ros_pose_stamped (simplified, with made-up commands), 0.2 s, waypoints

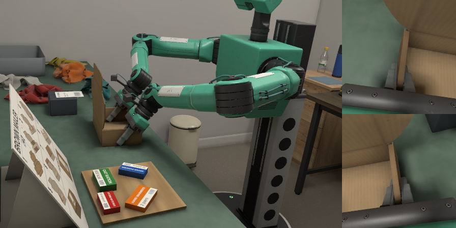R 643 -94 842, 61 0 -79, 0 -100 0, 10. L 644 126 841, 61 0 -79, 0 -100 0, 9. Base. Camera 899 1268 1395, -34 -87 -35, -94 33 8
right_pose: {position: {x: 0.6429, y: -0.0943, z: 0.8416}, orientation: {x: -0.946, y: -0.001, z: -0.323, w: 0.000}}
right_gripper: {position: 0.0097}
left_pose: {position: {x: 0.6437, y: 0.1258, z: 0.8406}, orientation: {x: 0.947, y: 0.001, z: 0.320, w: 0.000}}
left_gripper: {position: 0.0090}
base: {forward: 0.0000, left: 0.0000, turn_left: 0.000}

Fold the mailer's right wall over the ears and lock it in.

right_pose: {position: {x: 0.6469, y: -0.0947, z: 0.8219}, orientation: {x: -0.945, y: -0.001, z: -0.326, w: 0.001}}
right_gripper: {position: 0.0074}
left_pose: {position: {x: 0.6457, y: 0.1276, z: 0.8369}, orientation: {x: 0.943, y: -0.002, z: 0.333, w: 0.000}}
left_gripper: {position: 0.0000}
base: {forward: 0.0000, left: 0.0001, turn_left: 0.001}
